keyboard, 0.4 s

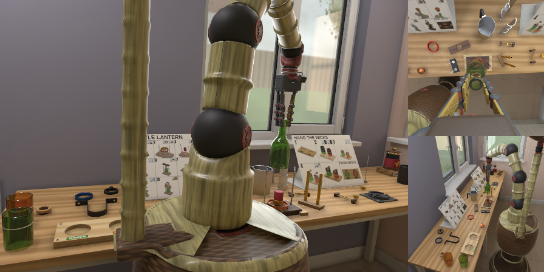R 322 107 1123, -1 100 0, 93 1 36, 29. Base. Camera 486, 1 16 99, 100 -6 0

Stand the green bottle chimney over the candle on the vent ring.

> d8 f97 w2 x11
